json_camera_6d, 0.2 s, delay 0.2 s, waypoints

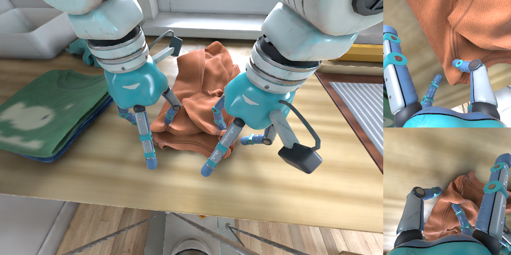R 80 9 258, -6 53 85, -79 -55 28, 32, tips 0 -23 123, 95 0 110, 0 23 123, -97 0 108. L -73 -14 275, 7 56 83, 99 -14 1, 32, tips 0 23 123, 96 0 109, 0 -23 123, -93 0 111. Base. Head 0 56. Camera 240, 0 -56 -83
{"right": {"position": [0.080, 0.009, 0.258], "rotation": [-0.614, 0.650, -0.448, -0.787, -0.547, 0.285], "gripper": 0.032, "thumb": [0.000, -0.023, 0.123], "index": [0.095, 0.000, 0.110], "middle": [0.000, 0.023, 0.123], "ring": [-0.097, 0.000, 0.108]}, "left": {"position": [-0.073, -0.014, 0.275], "rotation": [-0.120, -0.817, 0.564, 0.990, -0.137, 0.013], "gripper": 0.032, "thumb": [0.000, 0.023, 0.123], "index": [0.096, 0.000, 0.109], "middle": [0.000, -0.023, 0.123], "ring": [-0.093, 0.000, 0.111]}, "base": [0.000, 0.000, 0.000], "head": [0.002, 0.977]}

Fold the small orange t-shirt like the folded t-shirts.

{"right": {"position": [0.081, 0.011, 0.261], "rotation": [-0.603, 0.658, -0.452, -0.796, -0.540, 0.275], "gripper": 0.033, "thumb": [0.000, -0.023, 0.123], "index": [0.097, 0.000, 0.108], "middle": [0.000, 0.023, 0.123], "ring": [-0.097, 0.000, 0.108]}, "left": {"position": [-0.073, -0.011, 0.277], "rotation": [-0.121, -0.817, 0.565, 0.990, -0.138, 0.013], "gripper": 0.032, "thumb": [0.000, 0.024, 0.123], "index": [0.096, 0.000, 0.108], "middle": [0.000, -0.023, 0.123], "ring": [-0.095, 0.000, 0.109]}, "base": [0.000, 0.000, 0.001], "head": [0.002, 0.971]}
